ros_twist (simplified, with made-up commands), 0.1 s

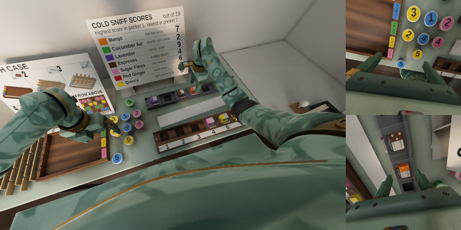R 515 -270 78, 0 0 -100, 100 0 0, 60. L 342 201 142, 0 0 -100, 0 -100 0, 110. Base. Camera 128 -19 573, 44 -14 -89, -30 -95 0

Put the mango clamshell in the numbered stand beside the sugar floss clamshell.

right_twist: {linear: {x: 0.003, y: 0.000, z: -0.027}, angular: {x: 0.00, y: 0.00, z: 0.00}}
right_gripper: {position: 0.060}
left_twist: {linear: {x: 0.000, y: 0.000, z: 0.000}, angular: {x: 0.00, y: 0.00, z: 0.00}}
left_gripper: {position: 0.110}
cmd_vel: {linear: {x: 0.000, y: 0.000}, angular: {z: 0.00}}
